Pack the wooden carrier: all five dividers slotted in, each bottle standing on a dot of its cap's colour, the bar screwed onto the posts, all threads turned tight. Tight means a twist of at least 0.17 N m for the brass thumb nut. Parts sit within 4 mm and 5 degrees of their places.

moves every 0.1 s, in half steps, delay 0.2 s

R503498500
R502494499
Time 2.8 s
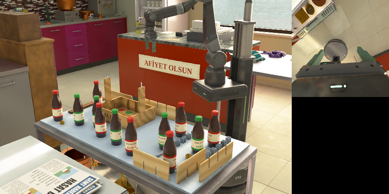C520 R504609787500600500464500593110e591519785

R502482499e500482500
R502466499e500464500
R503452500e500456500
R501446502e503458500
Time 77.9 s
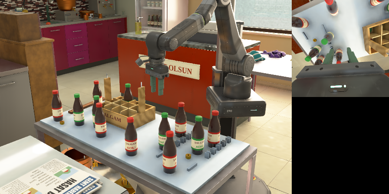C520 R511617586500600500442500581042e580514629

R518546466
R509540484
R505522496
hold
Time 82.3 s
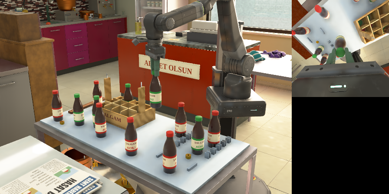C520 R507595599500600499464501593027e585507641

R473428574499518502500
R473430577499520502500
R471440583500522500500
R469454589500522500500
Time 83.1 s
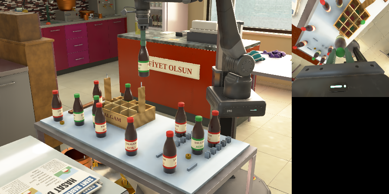C520 R494570635500600499495501600027e584504655

R482572554500514500500
R486588542500512500500
R487594538502510501500
R488594536502510501500
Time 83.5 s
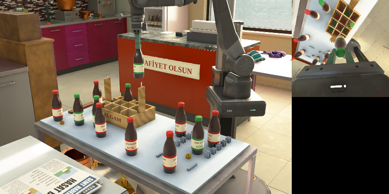C520 R487579651500600499509501600027e579506659

R491592533500510500500
R491586528500508500500
R495566521501506498500
R498544513
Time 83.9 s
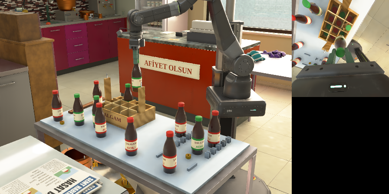C520 R484601659499600499517501599027e572509660

R501520506
hold
hold
hold
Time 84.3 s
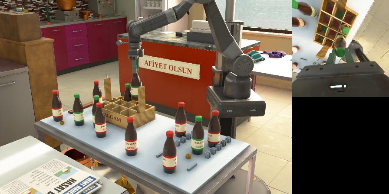C520 R483612663500600500520500598027e567512661

R501498498
hold
R502498497
R504498495
R502498497
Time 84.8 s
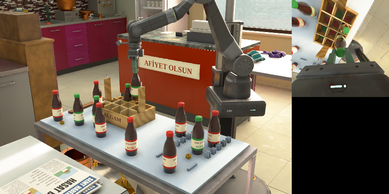C520 R483612663500600500520500598027e566512661

hold
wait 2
R503508500
R503518500
R503524500
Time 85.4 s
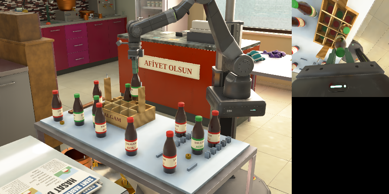C520 R483612662500600500520500598027e566512661

R503526500
R503532500
R503540500
R501550498
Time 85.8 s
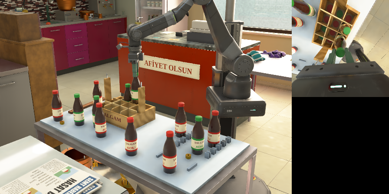C520 R483618662500600500520500598027e564514660

R501552498
R503548500
R503540500
R503528500
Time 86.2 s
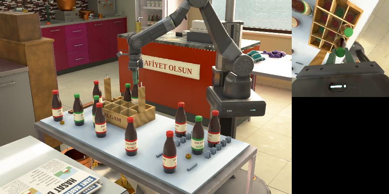C520 R483628662500600500520500598027e560517659

R503520500500500500515
R503508500
hold
R503500500
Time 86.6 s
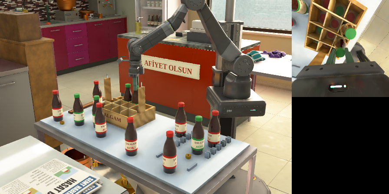C520 R483636662500600500520500598027e556520659

hold
hold
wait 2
R501482498
R501460498
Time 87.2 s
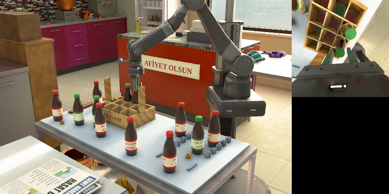C520 R483636662500600500520500598042e556520659

R504434495
R506416489500498500500
R510414470500496500500
R515424449500494500500
